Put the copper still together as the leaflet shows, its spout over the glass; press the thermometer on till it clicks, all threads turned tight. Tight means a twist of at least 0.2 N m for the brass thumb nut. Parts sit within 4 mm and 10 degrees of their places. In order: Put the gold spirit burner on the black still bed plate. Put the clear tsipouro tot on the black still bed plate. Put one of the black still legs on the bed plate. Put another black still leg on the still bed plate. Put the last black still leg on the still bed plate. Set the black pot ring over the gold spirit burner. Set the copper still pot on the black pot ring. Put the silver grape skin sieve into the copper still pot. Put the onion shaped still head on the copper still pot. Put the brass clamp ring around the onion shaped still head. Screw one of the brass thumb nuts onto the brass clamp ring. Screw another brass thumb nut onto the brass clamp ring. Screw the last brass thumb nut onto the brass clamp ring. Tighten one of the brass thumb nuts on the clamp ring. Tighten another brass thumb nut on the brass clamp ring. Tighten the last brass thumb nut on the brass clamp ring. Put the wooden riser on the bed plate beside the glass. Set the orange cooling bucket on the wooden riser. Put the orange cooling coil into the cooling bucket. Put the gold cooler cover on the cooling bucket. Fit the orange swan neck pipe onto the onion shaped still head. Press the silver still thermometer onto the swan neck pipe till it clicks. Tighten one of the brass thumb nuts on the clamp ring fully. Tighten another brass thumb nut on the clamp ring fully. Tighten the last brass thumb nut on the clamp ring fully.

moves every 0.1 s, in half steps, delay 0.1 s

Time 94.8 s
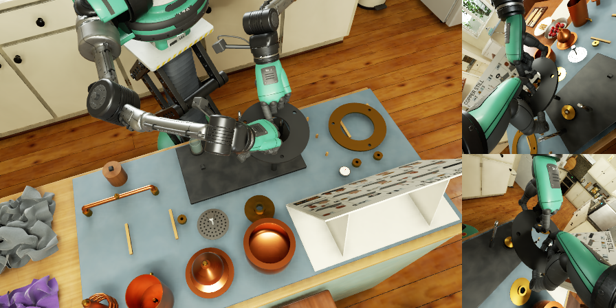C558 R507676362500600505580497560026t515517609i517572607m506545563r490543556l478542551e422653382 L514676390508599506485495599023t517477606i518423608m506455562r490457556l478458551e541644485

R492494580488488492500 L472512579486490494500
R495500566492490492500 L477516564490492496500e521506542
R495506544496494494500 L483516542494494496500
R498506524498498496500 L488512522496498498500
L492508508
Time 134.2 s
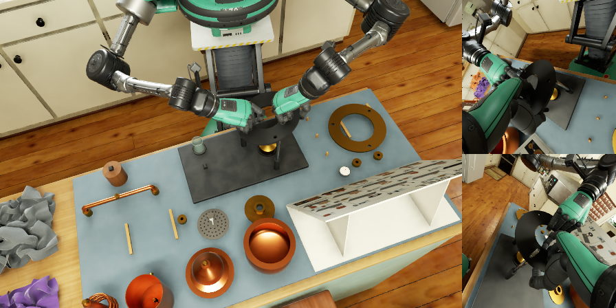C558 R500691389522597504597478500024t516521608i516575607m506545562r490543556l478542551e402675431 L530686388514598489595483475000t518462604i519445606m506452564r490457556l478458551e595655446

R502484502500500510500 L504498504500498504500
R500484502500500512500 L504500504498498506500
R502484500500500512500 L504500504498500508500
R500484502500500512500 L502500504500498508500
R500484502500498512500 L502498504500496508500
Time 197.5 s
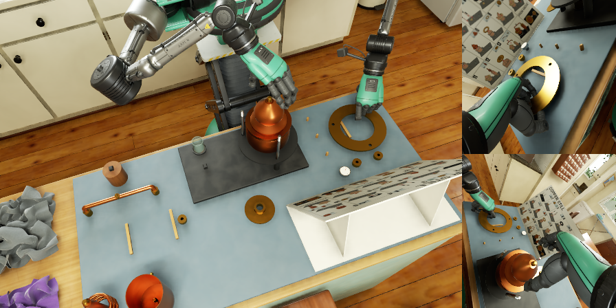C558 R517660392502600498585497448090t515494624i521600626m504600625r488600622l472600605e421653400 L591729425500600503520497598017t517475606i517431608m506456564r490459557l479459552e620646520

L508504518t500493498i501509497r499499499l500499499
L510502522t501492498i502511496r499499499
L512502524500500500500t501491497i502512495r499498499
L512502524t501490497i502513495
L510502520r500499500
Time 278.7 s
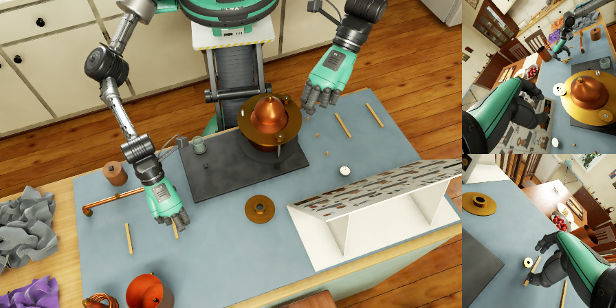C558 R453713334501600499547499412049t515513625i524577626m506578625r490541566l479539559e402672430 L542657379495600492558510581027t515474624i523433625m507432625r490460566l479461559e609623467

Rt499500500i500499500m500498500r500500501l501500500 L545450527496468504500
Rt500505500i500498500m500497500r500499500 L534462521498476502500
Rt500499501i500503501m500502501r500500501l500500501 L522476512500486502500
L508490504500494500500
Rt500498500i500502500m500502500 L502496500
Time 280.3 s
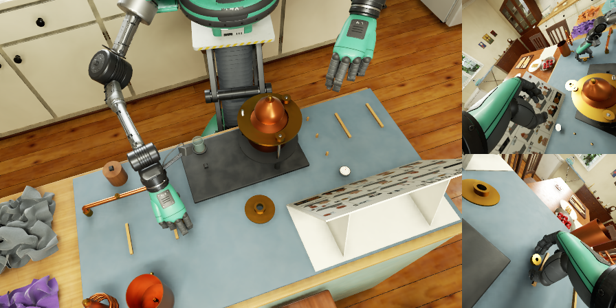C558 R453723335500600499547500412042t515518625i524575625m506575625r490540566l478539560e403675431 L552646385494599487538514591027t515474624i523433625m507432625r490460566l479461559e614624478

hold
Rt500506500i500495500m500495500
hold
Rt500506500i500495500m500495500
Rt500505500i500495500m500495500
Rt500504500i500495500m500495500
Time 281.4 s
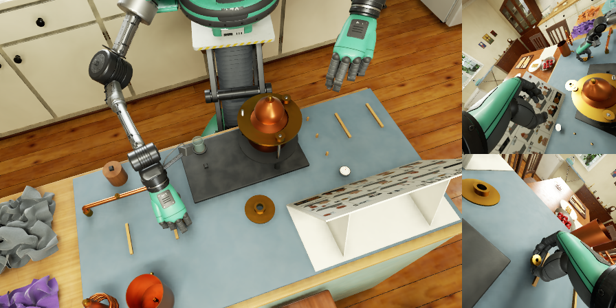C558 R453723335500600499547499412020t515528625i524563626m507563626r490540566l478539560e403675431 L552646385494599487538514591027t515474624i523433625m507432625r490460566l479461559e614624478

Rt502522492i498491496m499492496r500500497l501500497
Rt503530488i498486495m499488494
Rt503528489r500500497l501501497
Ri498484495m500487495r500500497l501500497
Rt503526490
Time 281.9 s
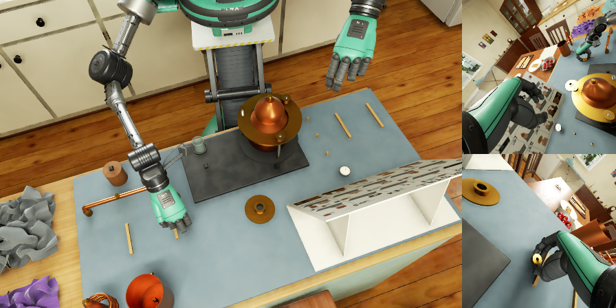C558 R453723335500600499547500412017t515531624i524564625m506563625r490540563l479540556e403675431 L552646385494599487538514591027t515474624i523433625m507432625r490460566l479461559e614624478

Rr500500497l500500498
hold
R500496500m499487494r500500497l500500498
R500488502
R504472506500502500500r499501498l500501498e490486498
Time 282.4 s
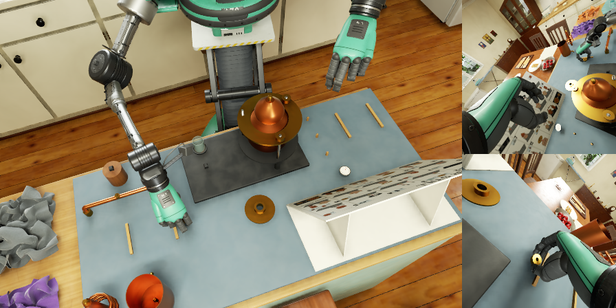C558 R453723335500600499547500412017t515531624i525563626m506563625r491540559l479540553e403675431 L552646385494599487538514591027t515474624i523433625m507432625r490460566l479461559e614624478

R510456514500506500500
R519440526500512500500
R529430541500520500500r500501499l500501499
R537424553500524500500
R543424559500528500500
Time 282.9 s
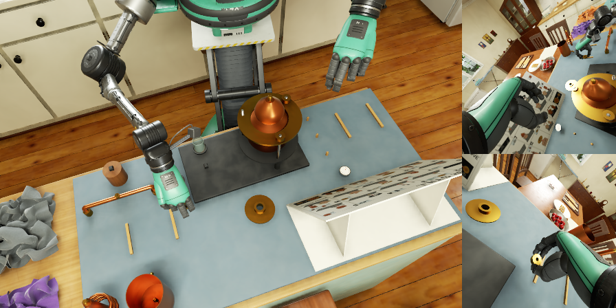C558 R458708342500600499537499407017t515531624i525563626m506562625r490541557l478541551e399672432 L552646385494599487538514591027t515474624i523433625m507432625r490460566l479461559e614624478

R545422561500528498500r500501499
R545422561502528500500
R545424561502528500500
R547422561502528500500e529476473
R547424563502528500500
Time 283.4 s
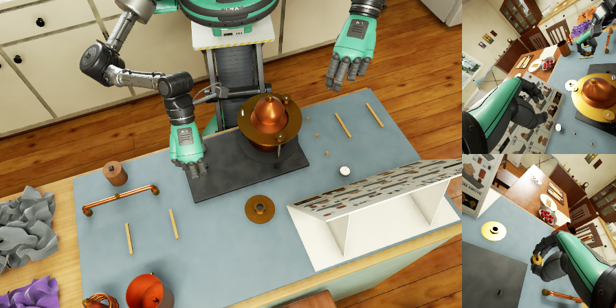C558 R470687358501600499511499401017t515531624i525563626m506562625r490542556l478542551e400669430 L552646385494599487538514591027t515474624i523433625m507432625r490460566l479461559e614624478

R549428565502528500500
R551440567502528500500
R557456573502528502500e551460467
R562474579502528502500e545440467
R564486583500528500500e541414471
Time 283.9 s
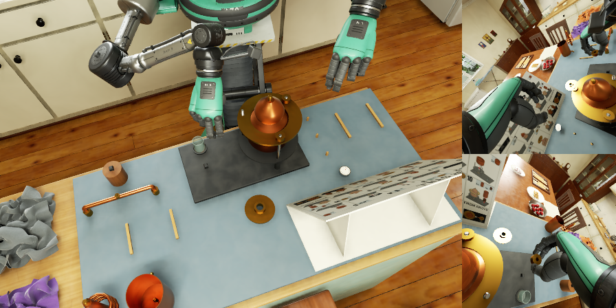C558 R484672377501600499485499401017t515531624i525563626m506562625r490542556l478542551e411661422 L552646385494599487538514591027t515474624i523433625m507432625r490460566l479461559e614624478

R560500581502526500500e540400477
R551508571502524500500e542406485
R537514551502518500500e538440491
R521512528502510500500e526474495
R510510512e512492498 Le500498504
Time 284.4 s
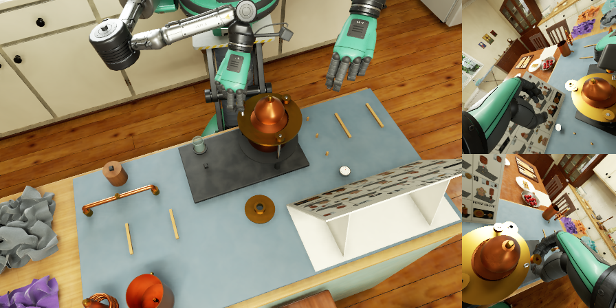C558 R498673395501600499464499407017t515531624i525563626m506562625r490542556l478542551e422640416 L552646385494599487538514591027t515474624i523433625m507432625r490460566l479461559e614624478

hold
hold
hold
hold
Rt504526490i497484494r500501500
hold
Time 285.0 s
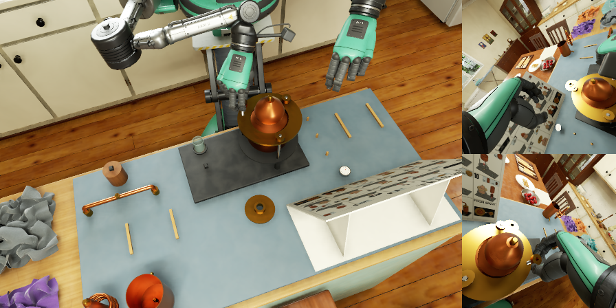C558 R499674396501600500464500407017t515531624i525563626m506562625r490542556l478542551e423639416 L552646385494599487538514591027t515474624i523433625m507432625r490460566l479461559e614624478

hold
R498504500
R498508502e494488502
R500512502500500498500e492488502
R500514500e492490502
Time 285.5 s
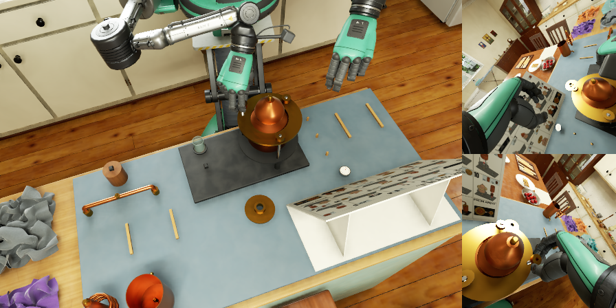C558 R499675396501600500464500407017t516531624i525563625m506562625r490543556l478542551e423638416 L552646385494599487538514591027t515474624i523433625m507432625r490460566l479461559e614624478

R498516500500500498500e494492502
R498514500e496490502
R500516500e498490502
R500516502e500488502
R500512502e500488502
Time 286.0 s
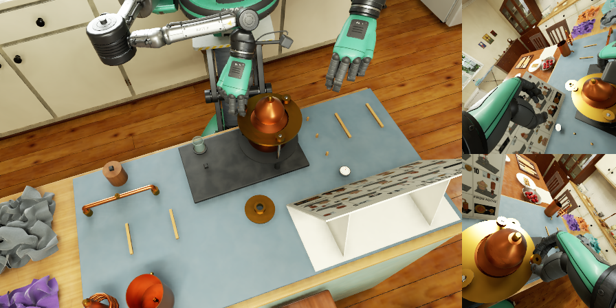C558 R499679396502600500464501407016t516531624i525563625m506562625r490543556l478542551e421636417 L552646385494599487538514591027t515474624i523433625m507432625r490460566l479461559e614623478

R500510502e500496500
R502504500e500496500
Re502496500
hold
hold
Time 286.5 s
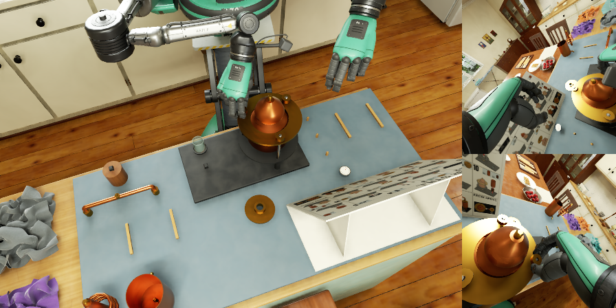C558 R498681395502600500464500407016t516531624i525563625m506562625r490543556l478542551e421633417 L552646385494599487538514591027t515474624i523433625m507432625r490460566l479461559e614624478

Rt503520493i497487496m500491497
Rt501507498i499496499m500497499
Rt500499500i500501500m500501500
Rt500499500i500501500
Rt500498500i500502500m500501500
Rt500498500i500502500m500502500
Rt500497500i500503500m500503500
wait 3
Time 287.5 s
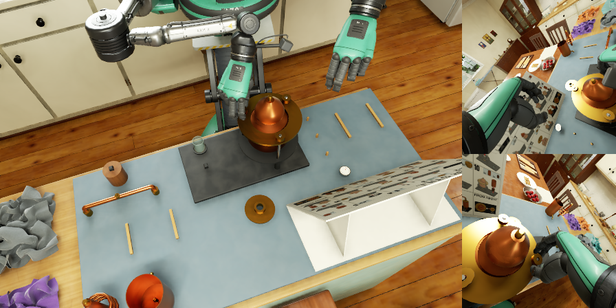C558 R499682396502600500464501407026t515526624i525568626m506567625r490543556l478542551e421633417 L552646385494599487538514591027t515474624i523433625m507432625r490460566l479461559e614624478

Rr500499502l500499502
Rr500500504l501497503
Ri499499500r500499504l500498505
R496500502r500498506l500499503
R482498506500500502500l500500502e484484506
R470498507500500504500m501501500r500499504l501500502e476472510
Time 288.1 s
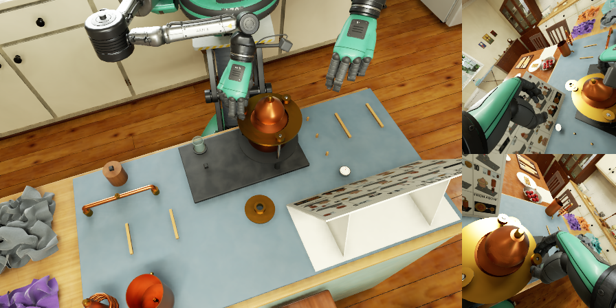C558 R498682396502600500464501407027t515525624i524568626m506567625r490541562l478539556e421633417 L552646385494599487538514591027t515474624i523433625m507432625r490460566l479461559e614624478

R476498492e482466510
R491500472r500500502l500500502e494470508
R509498468l500500502e508480502
R520500476
R530500483t504506500
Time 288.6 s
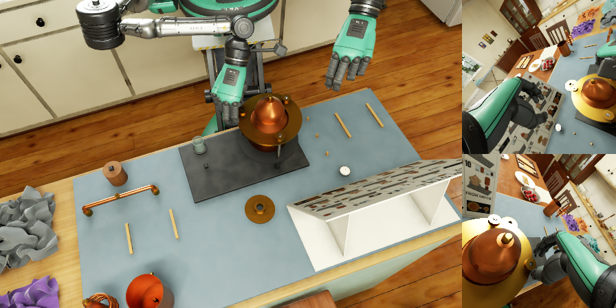C558 R495681392500600500464500407033t509520624i524568626m507568625r490540566l479539559e418626419 L551646385494599487538514591027t515474624i523433625m507432625r490460566l479461559e614624478

R534498491t509509500
R536500505t514512500
R534500517t515515499
R519500530500502500500t508512498e524486500
R503500538t500501500e508470506
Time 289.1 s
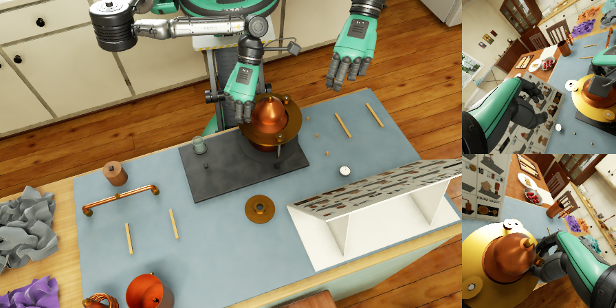C558 R503681394500600500464500407024t519529624i524568626m507568625r490540566l479539559e426626417 L552646385494599487538514591027t515474624i523433625m507432625r490460566l479461559e614624478

R489498536t496497500e494478506
R477500530t495495501m499494499e484488506
R470502521m498488498e476496506
R466502515i499497499m497484497
R468502501i497492498m498485496
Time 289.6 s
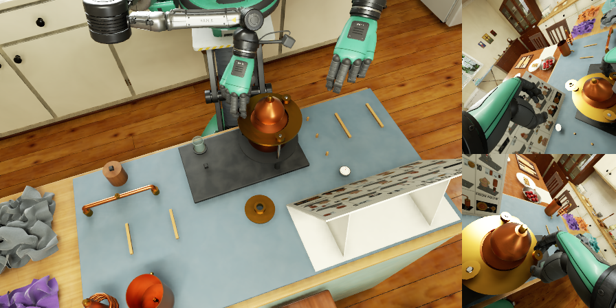C558 R499681399501600499464499407034t515526625i526576627m507574627r490540566l479539559e424621419 L552647384494599487538514591027t515474624i523433625m507432625r490460566l479461559e614624478

R472502485i497488498m499493498
R483500472i498490498m501502500
R495500462i500497500
R509500464i501501500m501504501
R520500476i501503501m500502501
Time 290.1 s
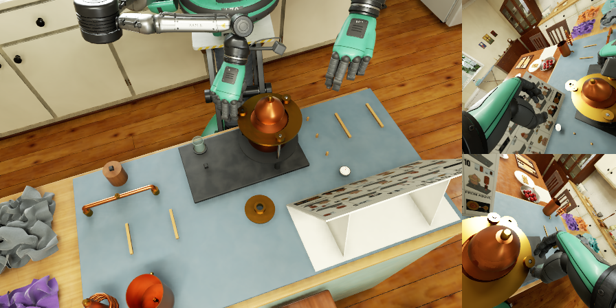C558 R494681393500600500464500407027t513523625i523565625m506566624r490540566l479539559e418623420 L552646385494599487538514591027t515474624i523433625m507432625r490460566l479461559e614624478

R530500485
R536500491t510508499
R536500505t514511499
R532500519t515515499
R517500530t508512498
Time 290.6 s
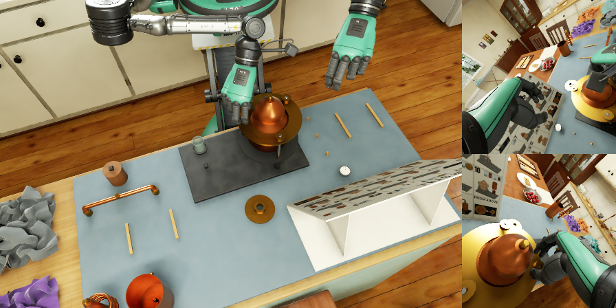C558 R502681392500600500464500407028t516524624i524568626m506567625r490540566l479539559e425623418 L552646385494599487538514591027t515474624i523433625m507432625r490460566l479461559e614624478

R503500538t499501500e510490502
R489500536t496497501e494488504
R477500530t495495501e484496504
R470500523m499488498
R466502515m499484496
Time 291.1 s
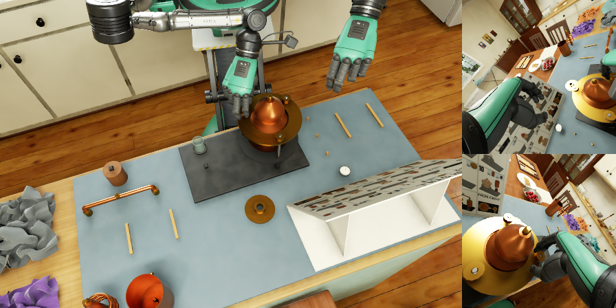C558 R501681398501600499464499407034t516527624i526573626m507579628r490540566l479539559e425622419 L552646384494599487538514591027t515474624i523433625m507432625r490460566l479461559e614624478

R466502501i497492498m499485495
R472502485i497488498m499492497
R483500470i497489498m500501501
R495500462i499496499m500505502
R509500466i500501500
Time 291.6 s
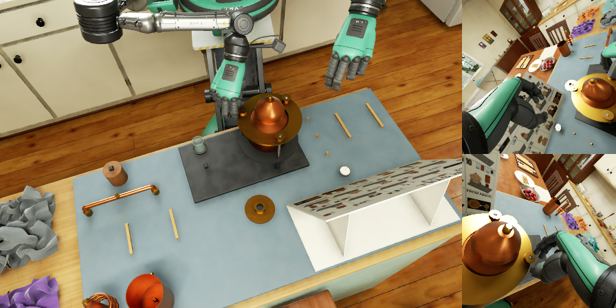C558 R494681395500600500464500407023t515526624i523565625m506564624r490540566l479539559e418623420 L551646385494599487538514591027t515474624i523433625m507432625r490460566l479461559e614624478

R520500476i501503501
R530500485t505505500i501503501
R536500491t510508500
R536500503t514511500
R532500517t514515499
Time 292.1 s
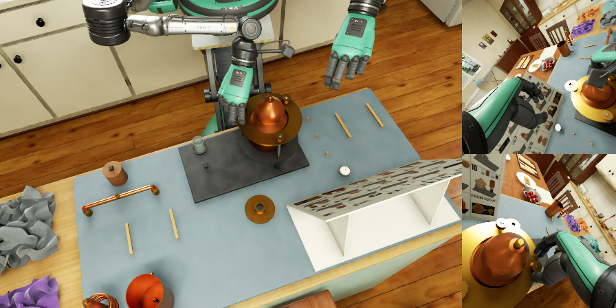C558 R500681392500600500464500407035t510517625i524568625m506568625r490540566l479539559e423624419 L551646385495599487538514591027t515474624i523433625m507432625r490460566l479461559e614624478

R517500530t508511498e518490500
R503500538t500501500
R489498536t496497501
R477498532t495495501
R470502523m499488497
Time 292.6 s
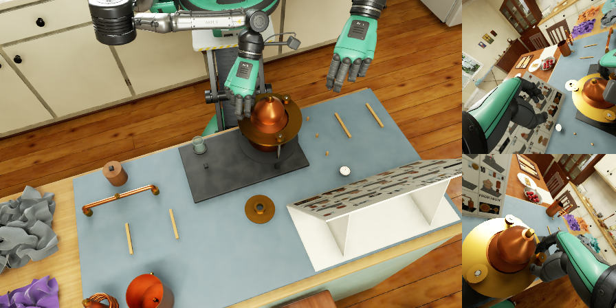C558 R502681398500600499464499407030t517528624i524568625m507579627r490540566l479539559e427622418 L552646384494599487538514591027t515474624i523433625m507432625r490460566l479461559e614624478

R468502515m499484497
R468502501i497491499m500485497
R472502485i497488498m500492498
R483500470i498488498m500501500
R493500462i499495499m500505501
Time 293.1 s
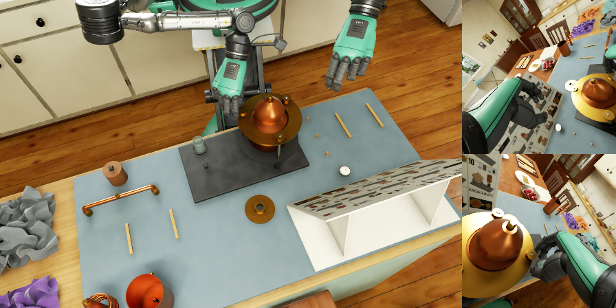C558 R494682397500600500464500407023t515526625i523567625m506562624r490540566l479539559e419623420 L552646385494599487538514591027t515474624i523433625m507432625r490460566l479461559e614624478

R509500466i500501500
R521500474i501504501
R530500485t504505500
R536500493t510508499m500501500e532494495
R536500505t515511500
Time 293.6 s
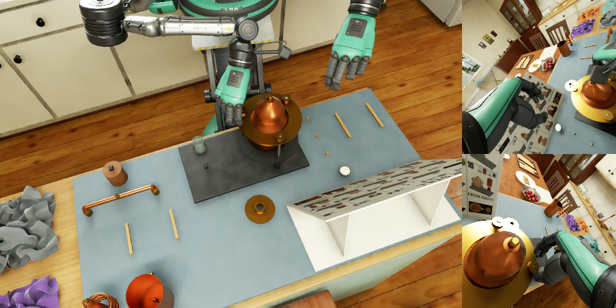C558 R498682392500600501464500407035t504517624i524567625m506567625r490540566l479539559e421624419 L551646385495599487538514591027t515474624i523433625m507432625r490460566l479461559e614624478

R532500517t515515499
R517502530t508511498
R503498538t499501500
R489498536t495497501
R477500530t495495501m499494499
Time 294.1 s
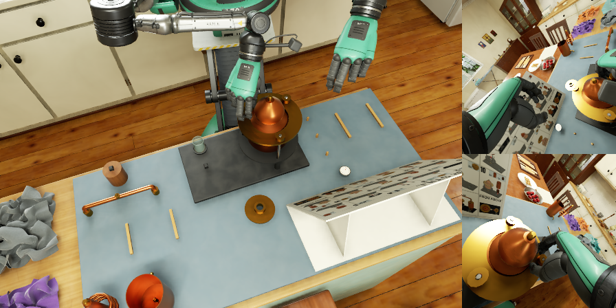C558 R503682397500600500464500407027t519530624i524568626m507576627r490540566l479539559e427623418 L552646384494599487538514591027t515474624i523433625m507432625r490460566l479461559e614624478

R470502521m498487498
R468502515m499484497
R468502501i497491498m500485496
R472502487i497488498
R482500488i498489498m500502500
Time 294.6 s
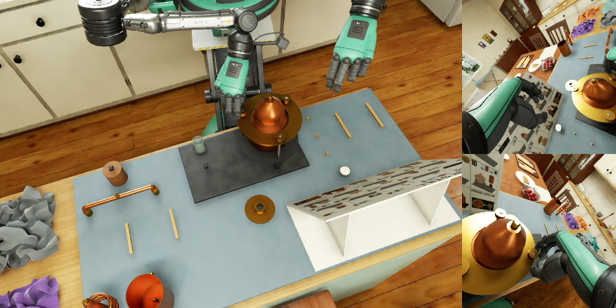C558 R496682398500600500464500407026t515526624i524571626m506563624r490540566l479539559e420623419 L552646385494599487538514591027t515474624i523433625m507432625r490460566l479461559e614624478

Ri499495499m500505501
Ri500501501m500505502
Ri501503501
hold
hold
